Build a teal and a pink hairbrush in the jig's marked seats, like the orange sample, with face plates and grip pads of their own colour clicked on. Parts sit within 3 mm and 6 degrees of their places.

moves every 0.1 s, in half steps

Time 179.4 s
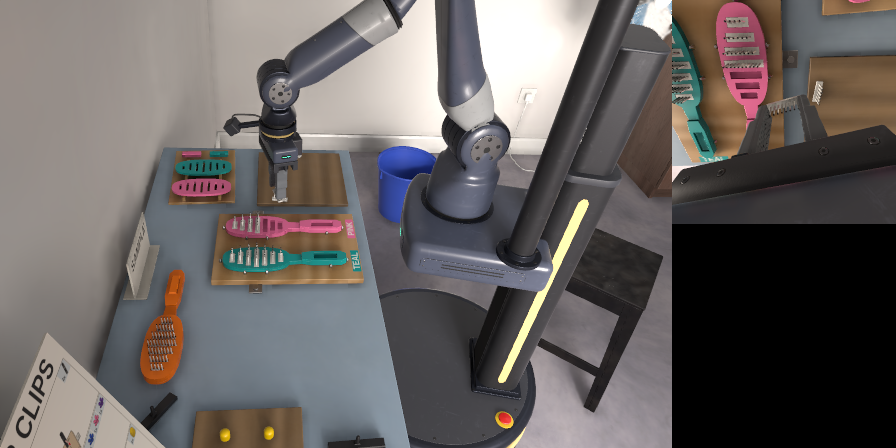C538 R483656472501600501469499595034e547544485

R474510432498540500500
R483522456498528500500
R492528481498514502500
R497528495
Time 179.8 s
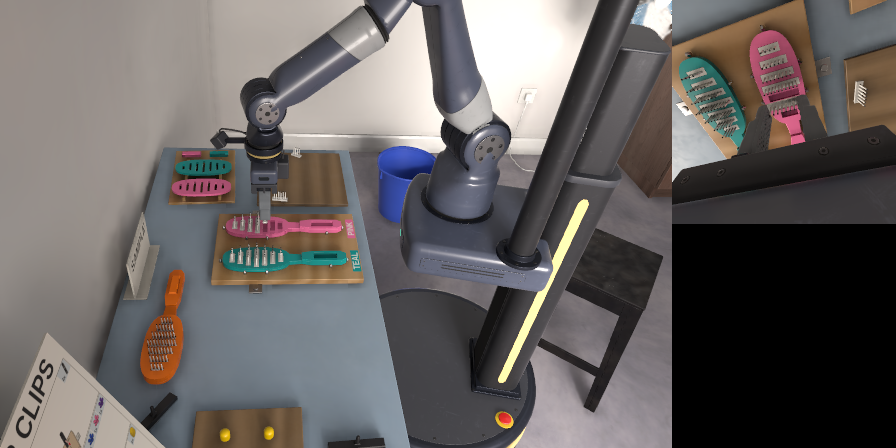C538 R479659461501600501491500600034e541548480

R500516502
hold
R502500502
hold
hold
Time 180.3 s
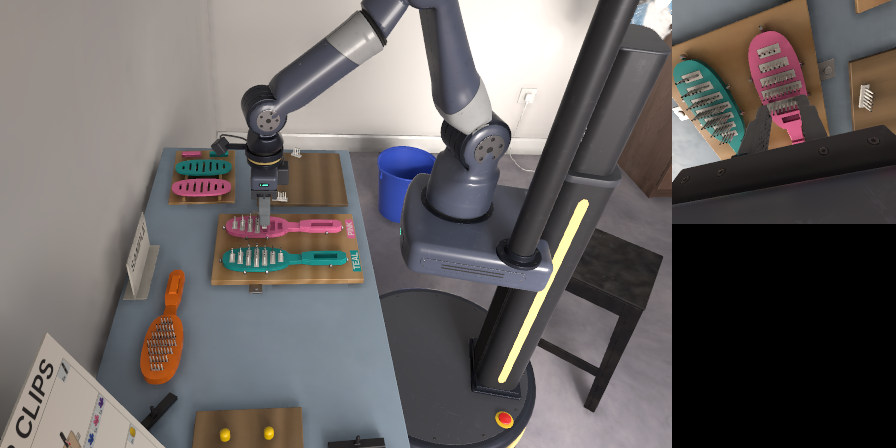C538 R479662461500600500491500600034e540548479

hold
R503504504
R503510504
R502514502
R500514502
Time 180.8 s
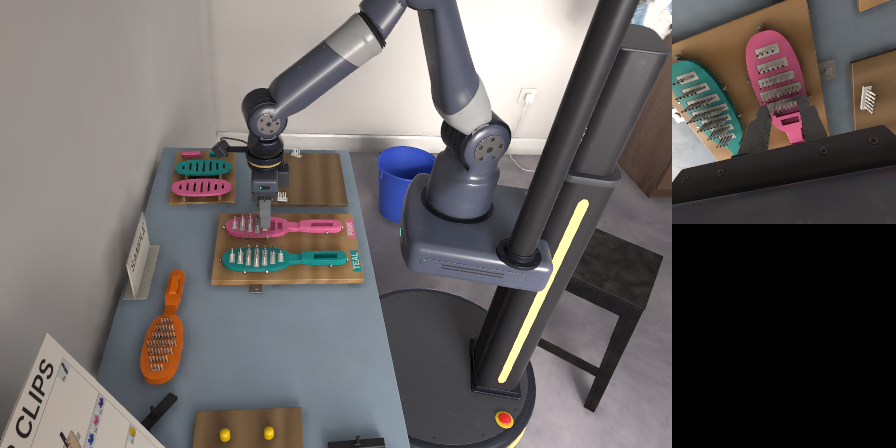C538 R479664461500600500491500600034e538549479

R500510502
R502502502
hold
hold
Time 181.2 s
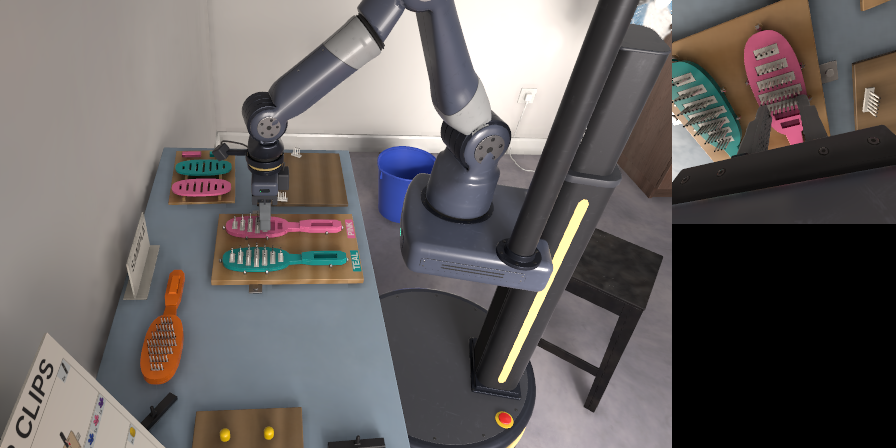C538 R479665461500600500491500600034e538549479

R500500502500500500510
R500500502500500500509
hold
hold
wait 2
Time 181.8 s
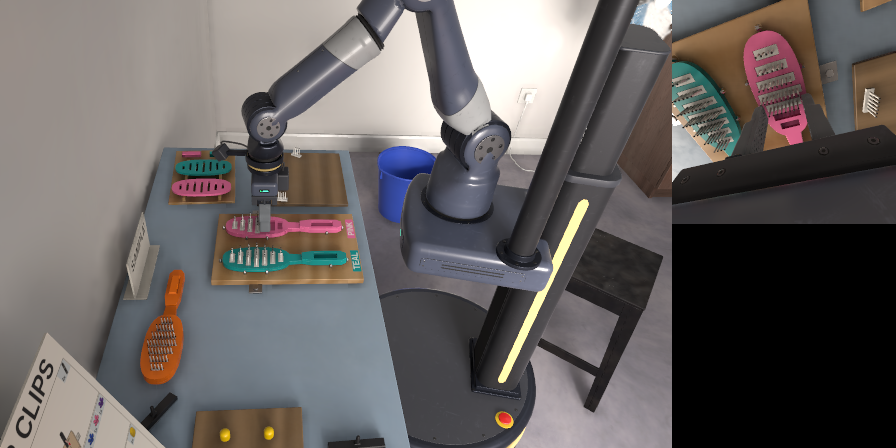C538 R479666462500600500491500600043e538549479

R502474500
R502452502500498500500
R504462511500486500500
R504488522500468500500
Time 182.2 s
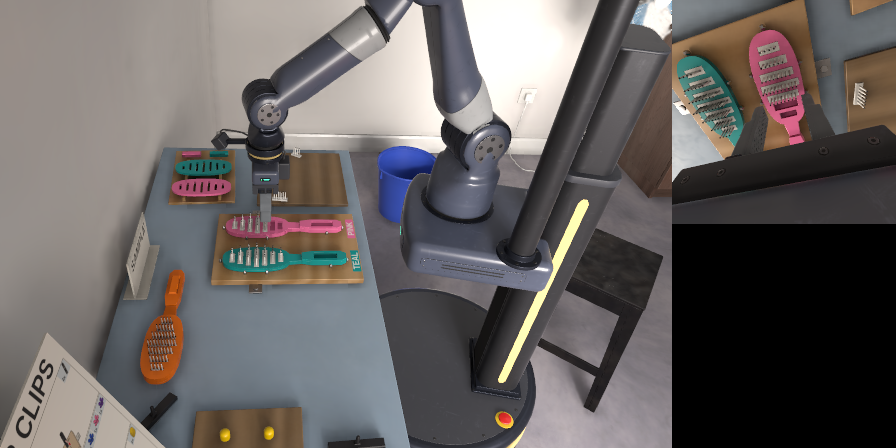C538 R479659462500600501489499599043e542547480

R507498533500450500500
R510500541500438500500
R511498545500432500500
R509498545500428500500
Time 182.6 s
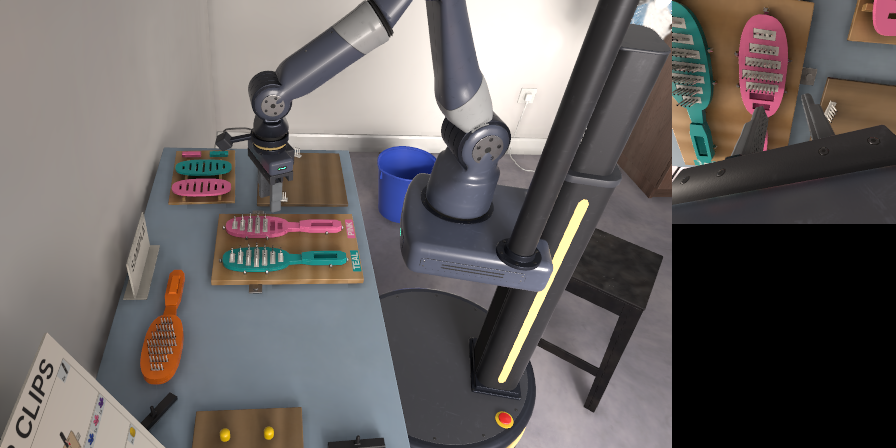C538 R480659469500600500451500587043e543546484

R509500547500428500500
R511500545500430500500
R511498545502430500500
R509498543502432500500
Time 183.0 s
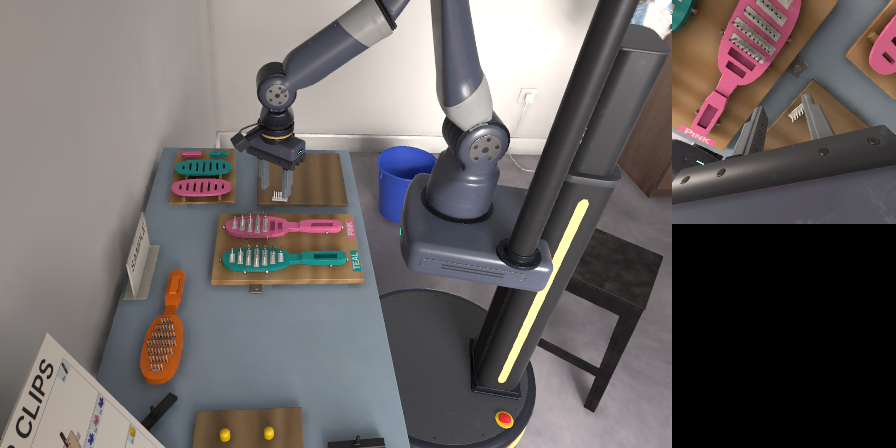C538 R483659480500600500410500544043e545544488

R508502539500438500500
R508506531500450500500
R507512523500466500500
R505520515500478500500
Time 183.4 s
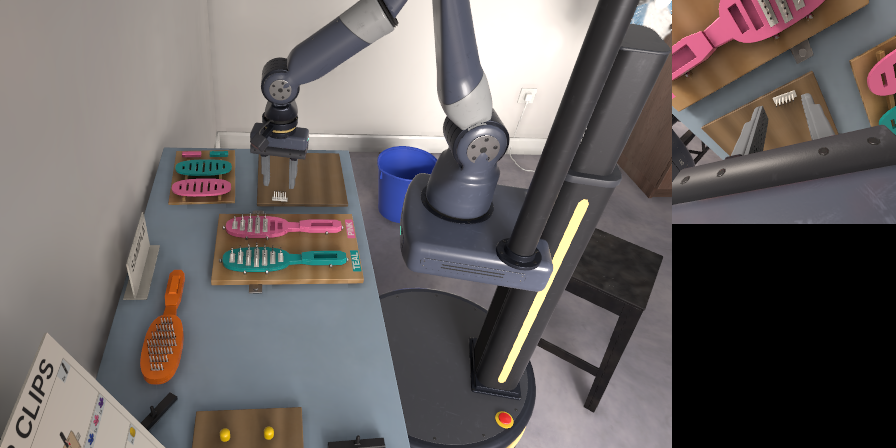C538 R484661487500600500400500508043e545544491

hold
R502504502
R500500500500500502500
hold
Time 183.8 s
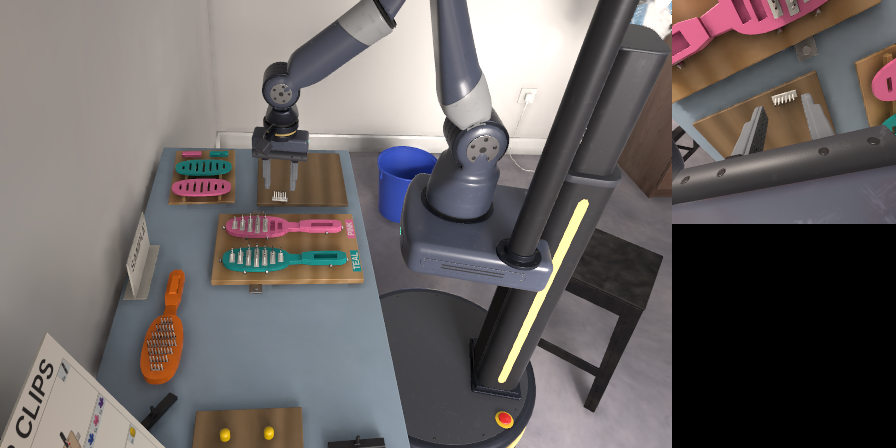C538 R484663488500600500400500503043e544545491

hold
R502508502500500500491
R502518502
R500522502
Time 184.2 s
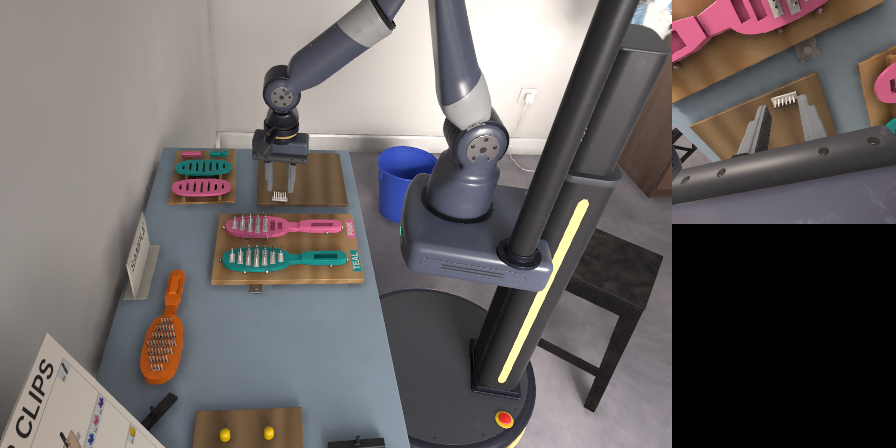C538 R484665488500600500400500503034e543545491

R500520500
R502514500
hold
hold
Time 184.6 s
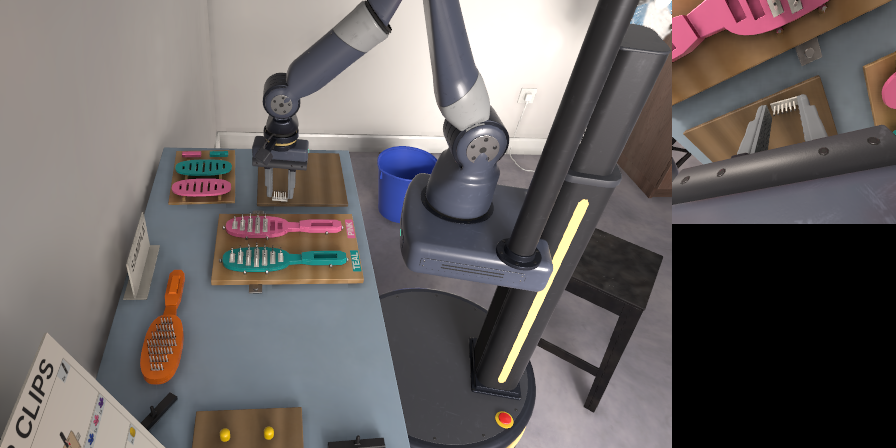C538 R484668488500600500400500503034e541547491

R500498502
hold
hold
R502500500500500500466
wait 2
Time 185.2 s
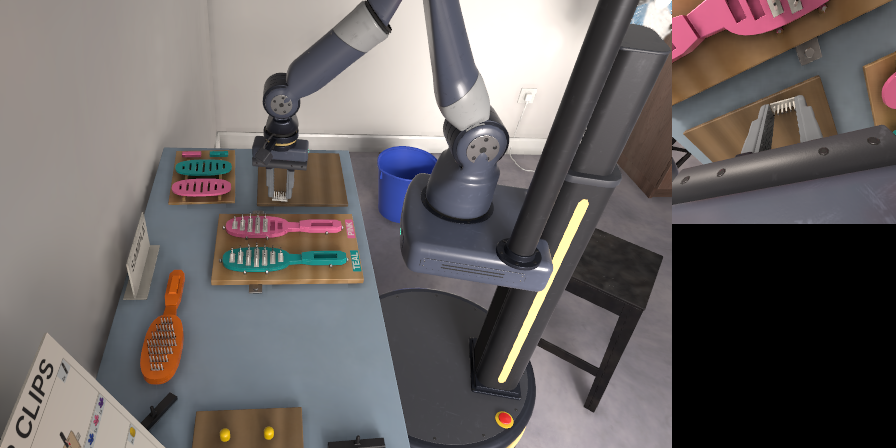C538 R484668488500600500400500503026e541547491

R500498502
hold
hold
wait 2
R502472500
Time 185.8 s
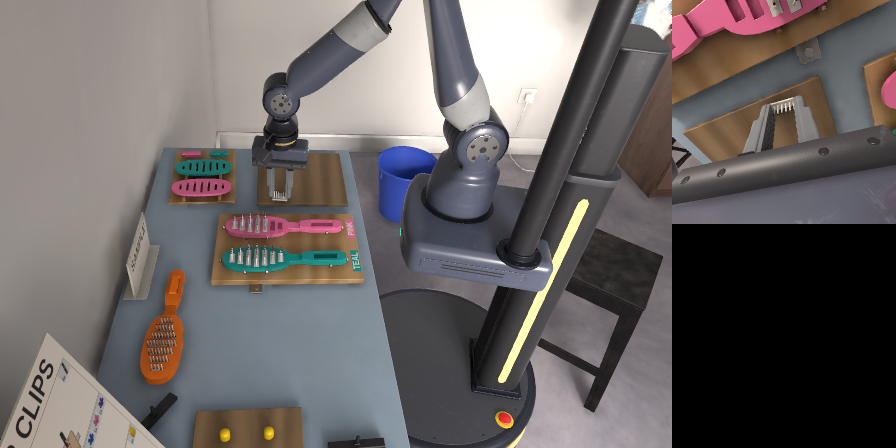C538 R484668488500600500400500503025e541547491

R502446500500502500500
R500442492500514500500
R498456482500530500500
R498474468500552500500
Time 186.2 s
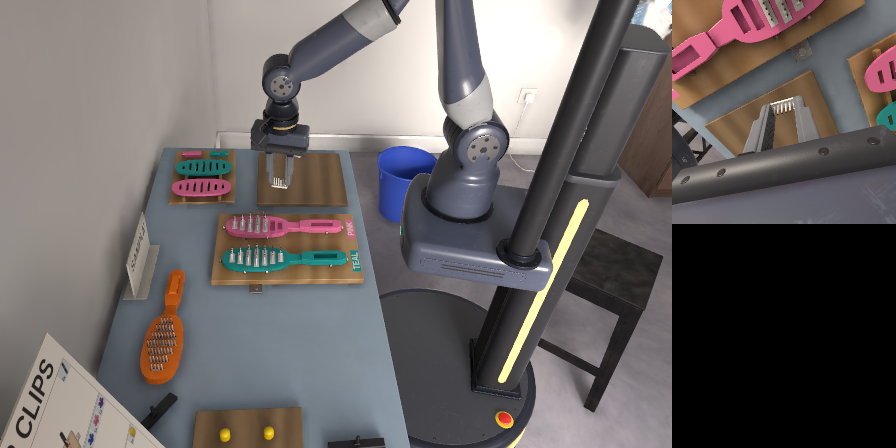C538 R484658486500600500401500511025e548543490

R497490456500572500500
R499498451500580500500
R499500451498580500500
R499498451498580500500
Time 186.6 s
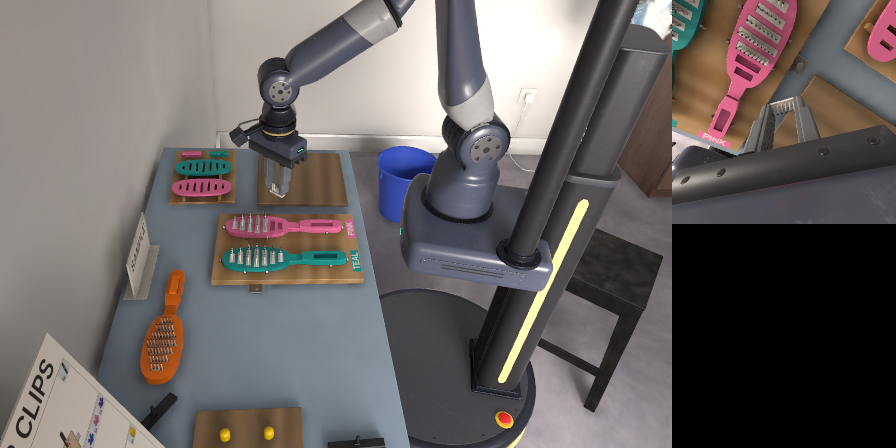C538 R483656475500600501424499566025e547544486

R496498450498582500500
R497500452498578500500
R500502457498570498500
R500510467500556498500
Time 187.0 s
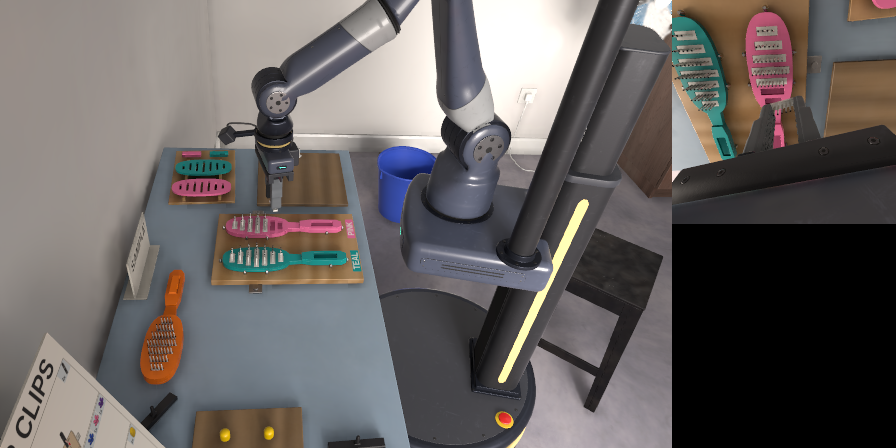C538 R483656465500600500473500596025e546545482

R500520478500540500500
R500526488498522502500
R502526498
R502516502
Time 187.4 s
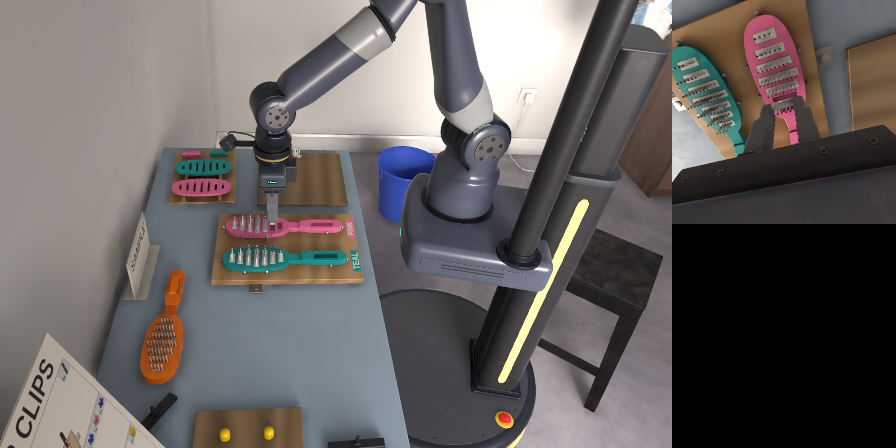C538 R482661461500600500492500600025e542547480

R502506502500500500500
hold
R500498502
hold
hold
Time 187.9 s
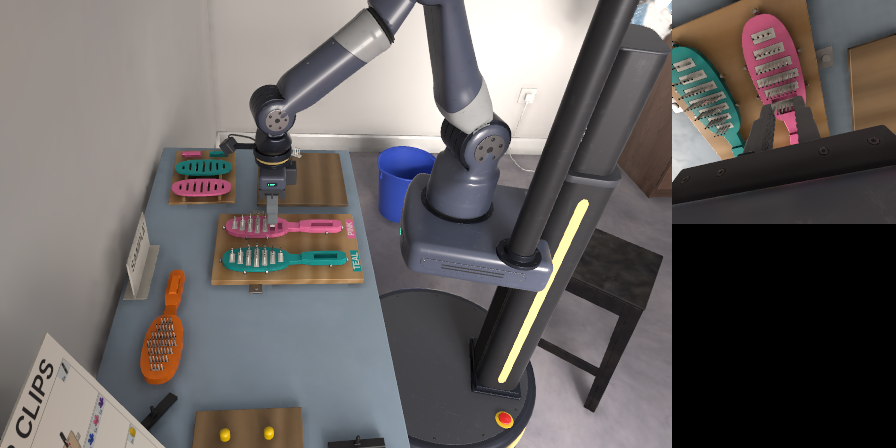C538 R482662462500600500492500600025e542547480

R502504502
R503512504
R501516504
R500514502
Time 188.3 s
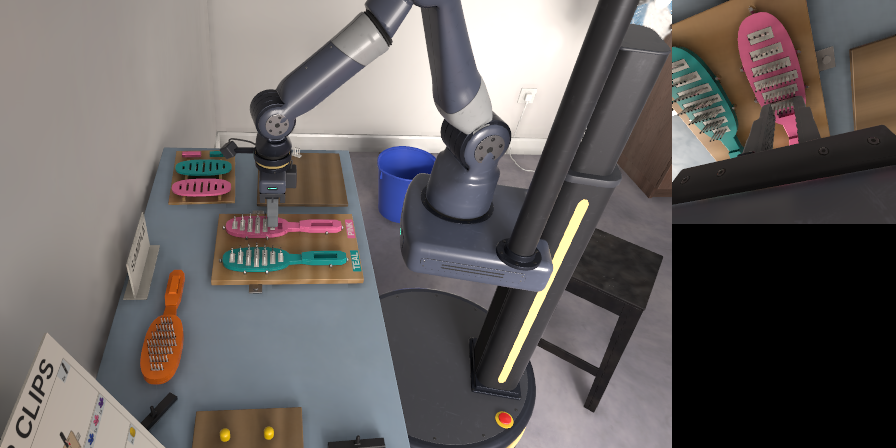C538 R482664462500600500492500600025e541548480

hold
hold
hold
R502500502500500500510
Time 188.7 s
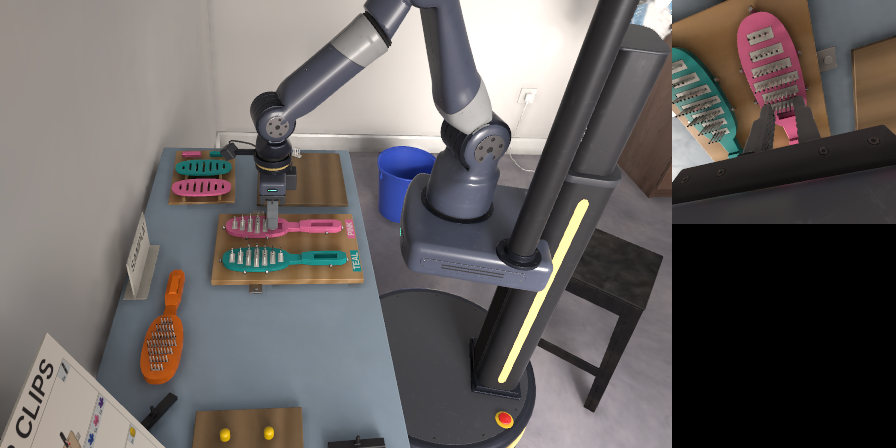C538 R482665462500600500492500600025e540548480

R502500502500500500509
hold
hold
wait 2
R500474502
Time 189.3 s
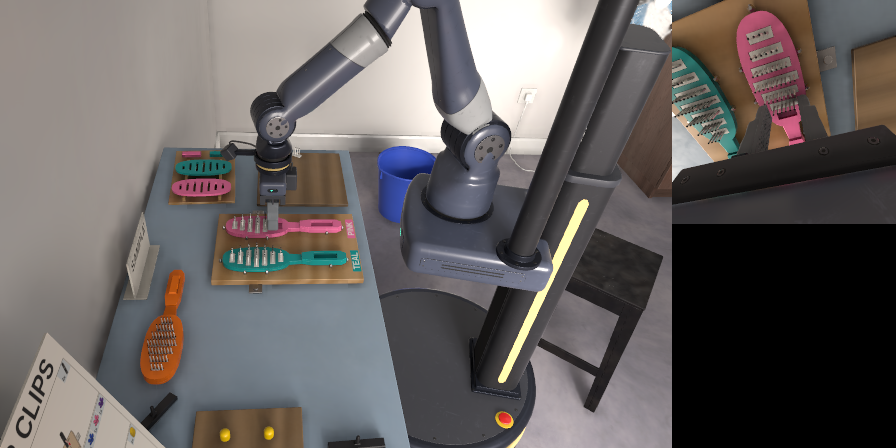C538 R483665462500600500492500600034e540548479

R501452506500498500500
R503462528500490500500
R507488556500478500500
R509498588500466500500
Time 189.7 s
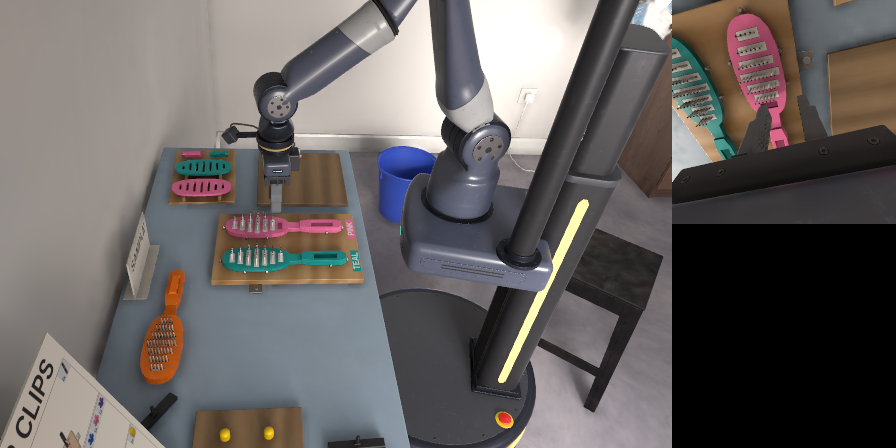C538 R483659470500600500480500598034e545545483

R512498610500456500500
R514498622500452500500
R516500623502450500500
R516500623502450500500
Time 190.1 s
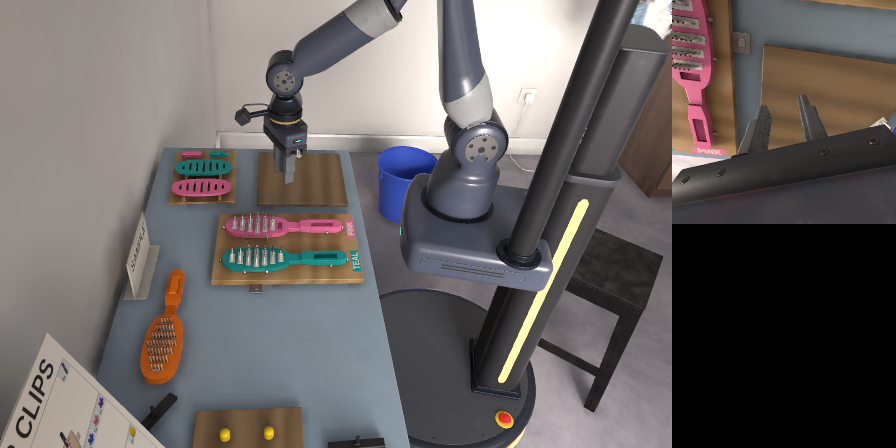C538 R486659496500600500446500584034e548543493

R514500624502450500500
R514500624502450502500
R515500619502452502500
R515502605502458500500
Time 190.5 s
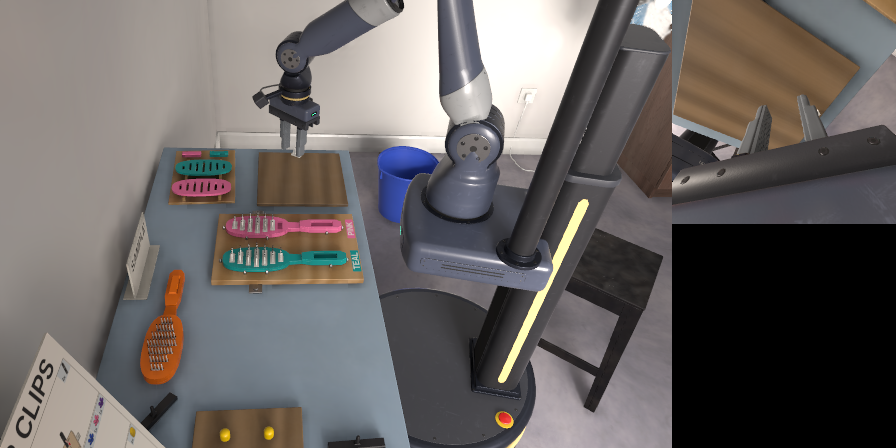C538 R490659522500600500420500560034e549543503

R512506589502464500500
R506514560502476500500
R503520534502486500500
R501514514
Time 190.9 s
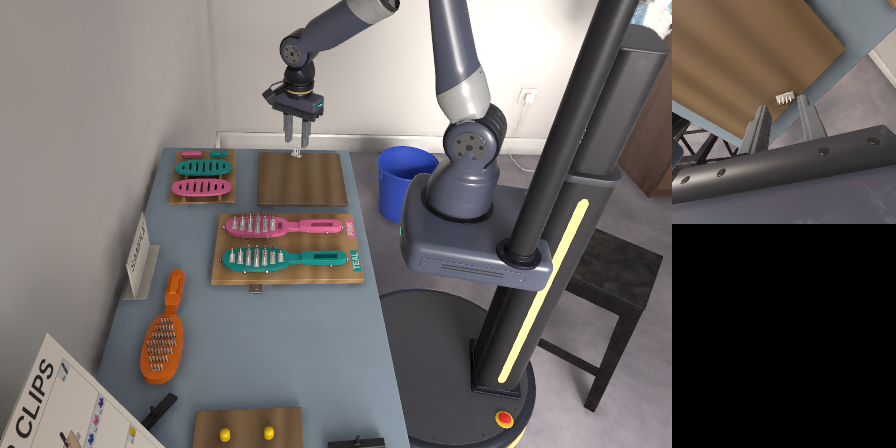C538 R491662533500600500411500546034e547545509

R501504506
hold
hold
R502508500500500500491
R502518500
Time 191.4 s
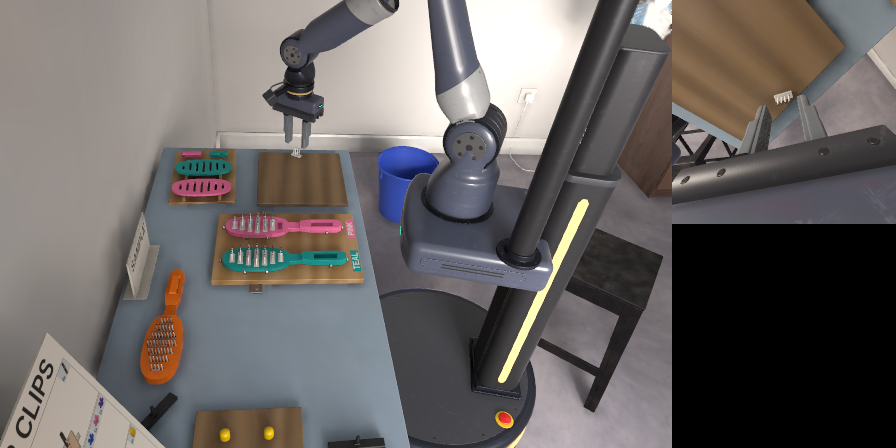C538 R491663534500600501411500546034e546545509

R502524500
R502522500
R502514500
hold
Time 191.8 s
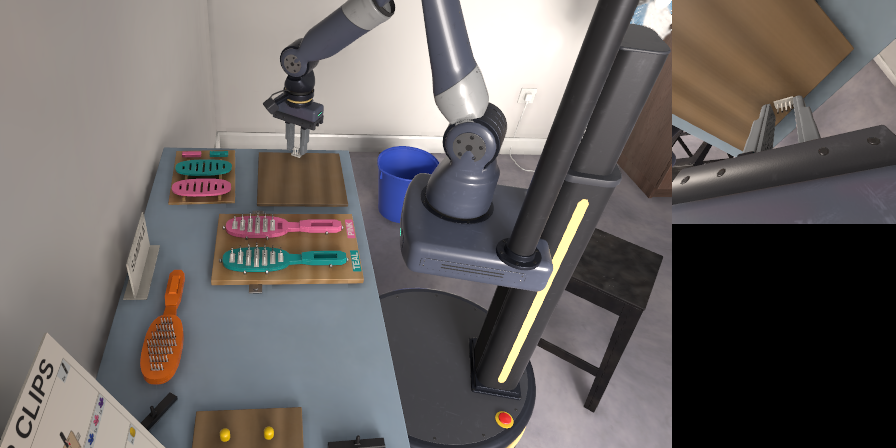C538 R491668534500600500411500546025e543547510

hold
hold
R502498500500500500475
hold
hold
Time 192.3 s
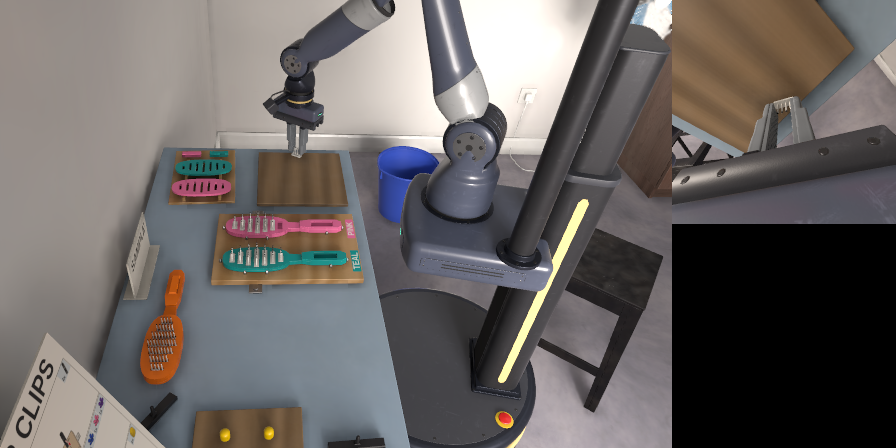C538 R491668534500600501411500546017e543547510

hold
hold
hold
R500474500
R500448498500502500500
